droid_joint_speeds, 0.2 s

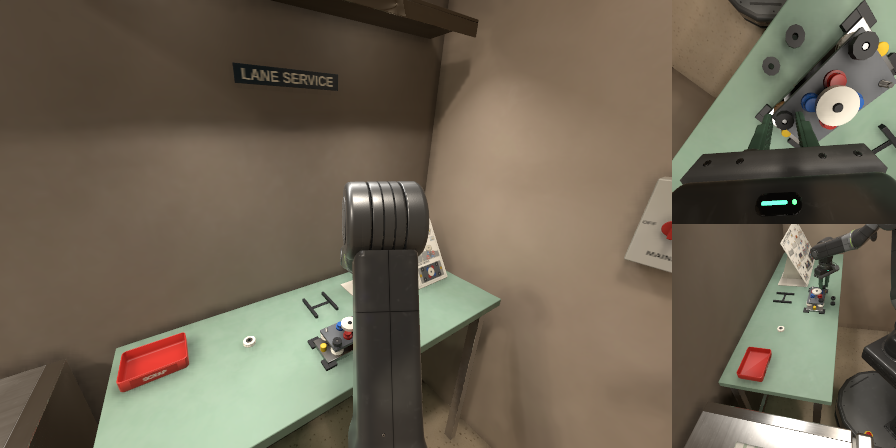R joints -19 33 84 0 63 -167, 547 100 59, 0 0 -100, -11 99 0, 33. Torso joints 344. Base. Camera -79 27 606, 90 27 -35, 29 -96 0

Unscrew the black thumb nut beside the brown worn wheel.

[0.00, 0.01, 0.00, 0.00, -0.01, 1.64, 0.70, 0.000, 0.000, 0.000, 0.00]
